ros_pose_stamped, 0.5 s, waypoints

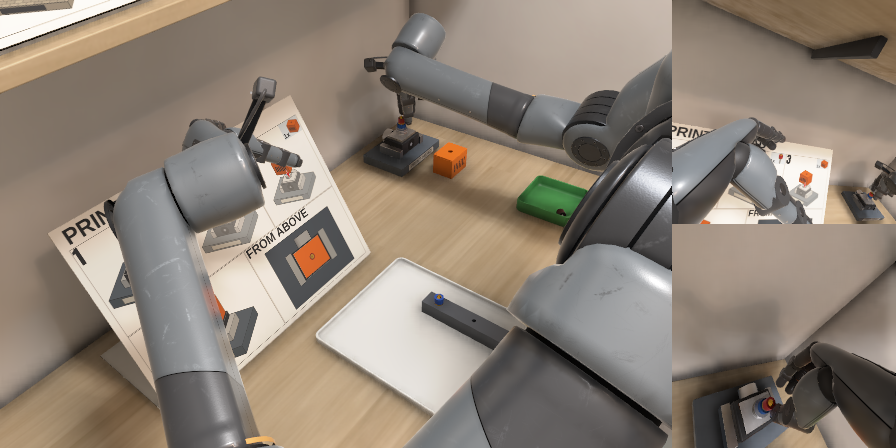R 666 -397 95, 0 0 -100, 61 -79 0, 23, tips 15 26 124, 25 65 125, 6 66 125, -13 40 66. L 557 106 308, 16 -81 -56, -99 -16 -5, 96, tips 17 13 122, 29 -106 123, 6 -107 125, -18 -107 121. Base. Camera 56 504 684, 53 -57 -63, -77 -64 -7
right_pose: {position: {x: 0.6660, y: -0.3975, z: 0.0953}, orientation: {x: 0.947, y: 0.321, z: -0.002, w: 0.001}}
right_gripper: {position: 0.0230}
right_thumb: {thumb_x: 0.0154, thumb_y: 0.0257, thumb_z: 0.1239}
right_index: {index_x: 0.0251, index_y: 0.0649, index_z: 0.1246}
right_middle: {middle_x: 0.0056, middle_y: 0.0655, middle_z: 0.1246}
right_ring: {ring_x: -0.0131, ring_y: 0.0400, ring_z: 0.0665}
left_pose: {position: {x: 0.5574, y: 0.1060, z: 0.3078}, orientation: {x: 0.665, y: -0.581, z: 0.371, w: 0.287}}
left_gripper: {position: 0.0960}
left_thumb: {thumb_x: 0.0168, thumb_y: 0.0127, thumb_z: 0.1220}
left_index: {index_x: 0.0291, index_y: -0.1060, index_z: 0.1235}
left_middle: {middle_x: 0.0056, middle_y: -0.1069, middle_z: 0.1246}
left_ring: {ring_x: -0.0180, ring_y: -0.1070, ring_z: 0.1210}
base: {forward: 0.0000, left: 0.0000, turn_left: 0.000}

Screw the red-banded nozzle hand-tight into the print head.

right_pose: {position: {x: 0.6671, y: -0.3893, z: 0.0947}, orientation: {x: 0.947, y: 0.321, z: -0.002, w: 0.000}}
right_gripper: {position: 0.0213}
right_thumb: {thumb_x: 0.0195, thumb_y: 0.0271, thumb_z: 0.1239}
right_index: {index_x: 0.0255, index_y: 0.0649, index_z: 0.1246}
right_middle: {middle_x: 0.0056, middle_y: 0.0652, middle_z: 0.1246}
right_ring: {ring_x: -0.0132, ring_y: 0.0401, ring_z: 0.0662}
